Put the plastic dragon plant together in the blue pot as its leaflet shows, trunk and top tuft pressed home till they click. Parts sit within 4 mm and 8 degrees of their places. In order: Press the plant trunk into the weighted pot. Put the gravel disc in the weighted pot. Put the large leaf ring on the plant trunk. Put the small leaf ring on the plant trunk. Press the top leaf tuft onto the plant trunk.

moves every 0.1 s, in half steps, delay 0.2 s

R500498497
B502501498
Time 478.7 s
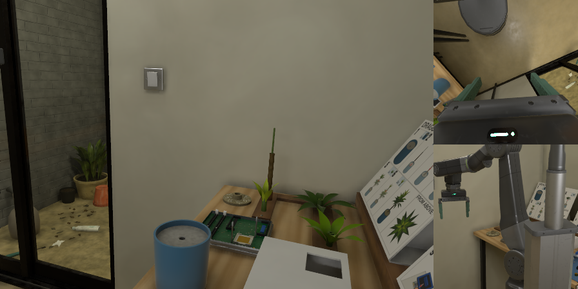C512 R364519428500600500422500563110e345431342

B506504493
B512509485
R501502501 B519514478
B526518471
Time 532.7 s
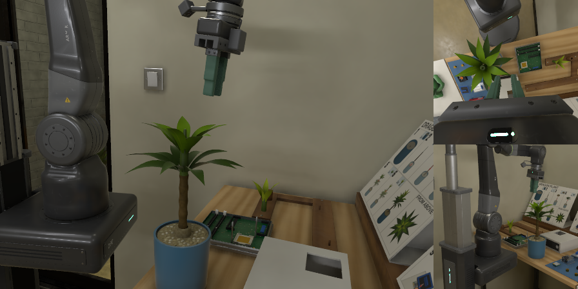C512 R500508402488599505545501589023e419428423

R548552562513532516507
R542562559514530514500
R538566555516530516500
R537572551517532514500
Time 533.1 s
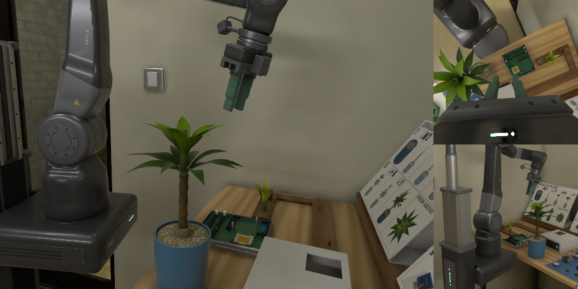C512 R511517416478596518564500577030e436429422

R535574547516532513500
R534574545517532511500
R533574547518532510500
R533576544518532510500
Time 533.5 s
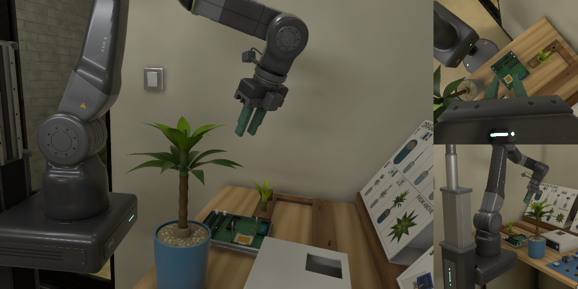C512 R519532427473590534580501560030e453433423

R531576542518532510500
R533576541518530507500
R533574541520530506500
R535574541521532504500
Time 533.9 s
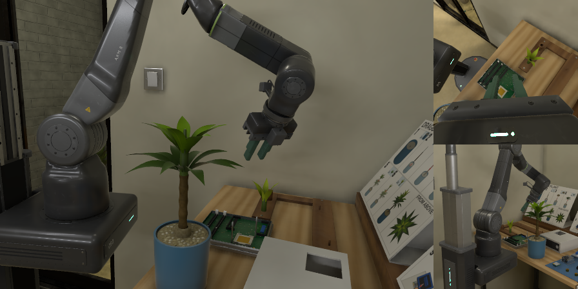C512 R527549437476582552592501540030e468440422

R534576540520532503500
R533574538520530503500
R531572537518530501500
R527568535514524500500
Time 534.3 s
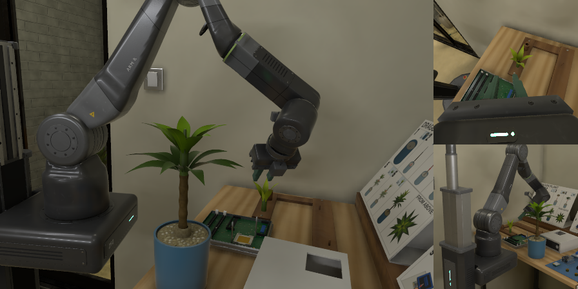C512 R535566446487572568598500519030e483449420

R520562534511518500500
R513550533507510499500
R507538530504504499500
R503526525501502499500
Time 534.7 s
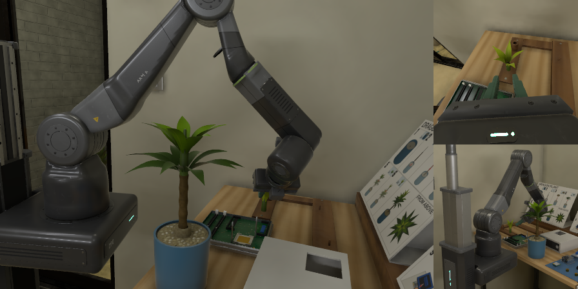C512 R540580454498565576600501503030e495459420

R500516517
R497506508
R497502503
hold
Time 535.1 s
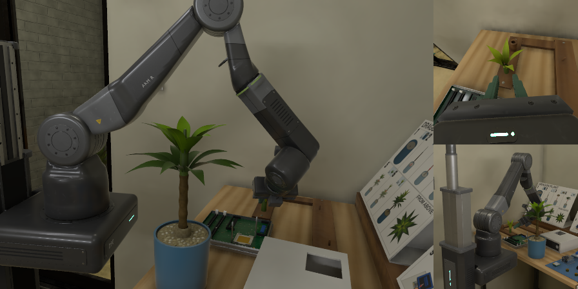C512 R541585459499564577600500502030e499463422

hold
hold
hold
R497498500
R496496499
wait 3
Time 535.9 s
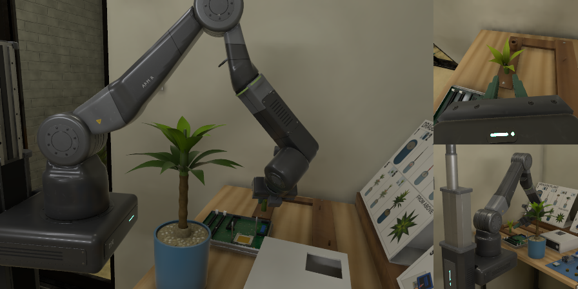C512 R541585459499564577600500502030e499463422

R500510514
R500522525
R500526531
R500524531
R497524531
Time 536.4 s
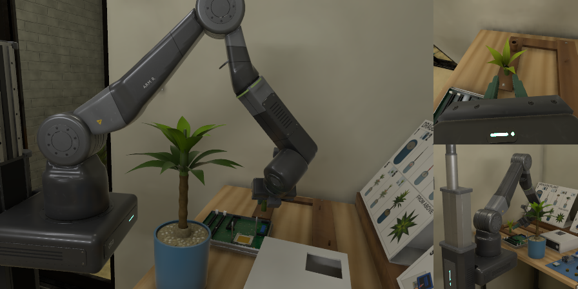C512 R541588462499564577600500502030e501465424

R497522528
R499516521
R499512516
R497508508
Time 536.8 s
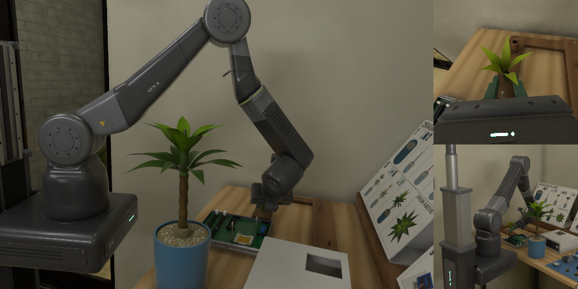C512 R541593468499564577600500502030e504469428

hold
hold
R499498499500500500470
hold
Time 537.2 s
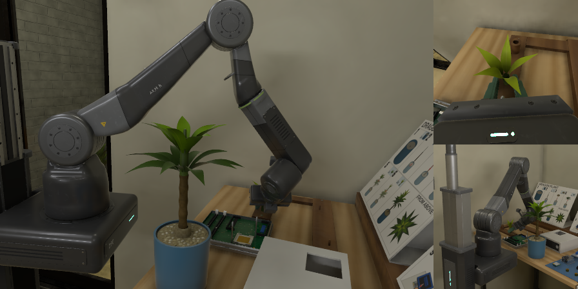C512 R541595471499564577600500502030e505470430

hold
hold
hold
hold
hold
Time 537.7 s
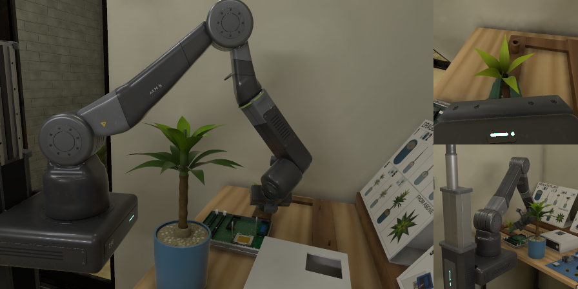C512 R541595470499564577600500502015e505470429

hold
R497474500
R496450499
R493428493
R490416487
R483408475
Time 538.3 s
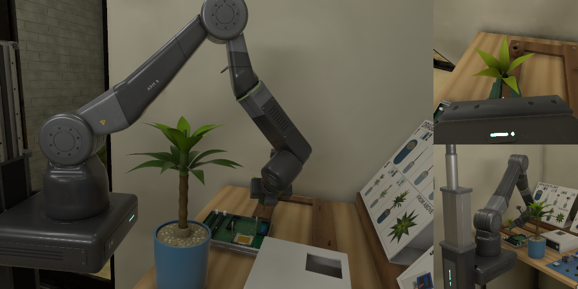C512 R541588470499564577600500502015e502466429

R475404463
R470404453
R466406449
R465410448500504500500
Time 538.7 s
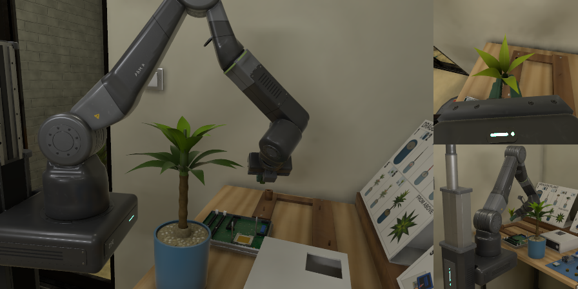C512 R537568464499564577600500501015e488453426

R465410448500510500500
R466410446501516501500
R467412445500518500500
R465414445500520500500
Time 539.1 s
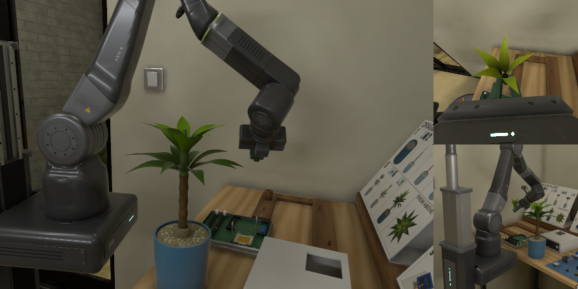C512 R530548452504564577600500496015e470440421

R462416442500520500500
R460418438500520500500
R460424435500520500500
R456432431500520500500
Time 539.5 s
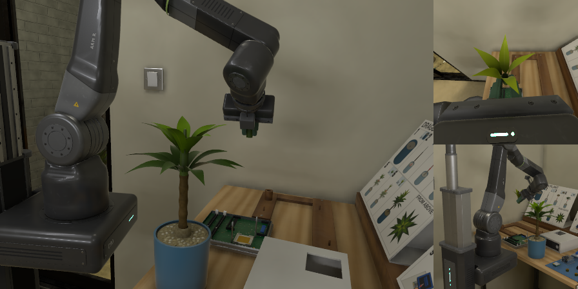C512 R522530440515564575598499480015e448432418

R453438425501520501500
R451446422501520501500
R449456418499520501500
R446466415499520501500
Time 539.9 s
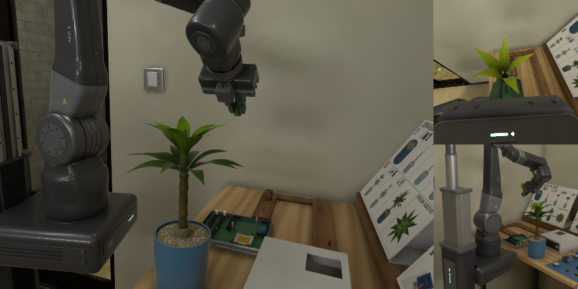C512 R512515424527564572594500465015e428428419

R445472411500520500500
R445480411500520500500
R448488414499518501500
R451498422499514501500
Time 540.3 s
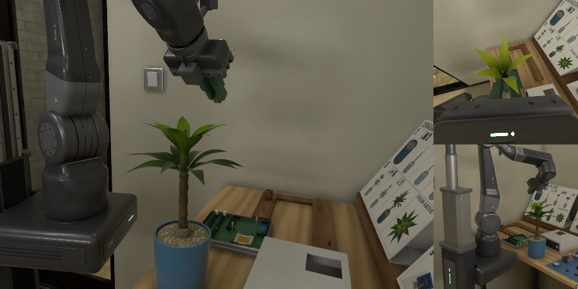C512 R500508405538564567587500451015e418428423

R458506432500510500500
R469520449
R480530466
R490530484
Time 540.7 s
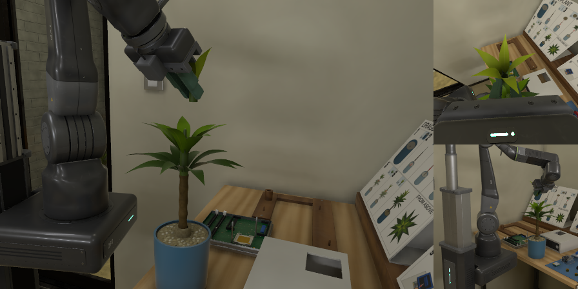C512 R490507389544564563582500442015e418428423

R496524496
R500514500
hold
hold
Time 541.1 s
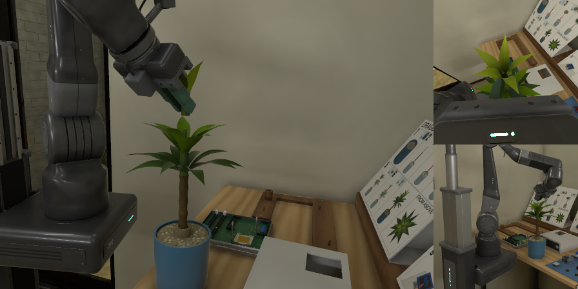C512 R488513386544564563582500443015e422428419

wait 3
R501500504
hold
R501500501
hold
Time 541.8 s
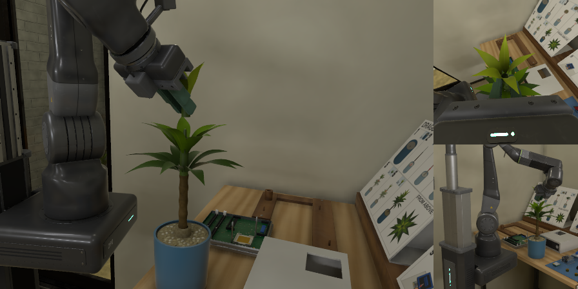C512 R488514386544564563582500443015e422428419

hold
R499510501
R499522501
R500524500
R500522500
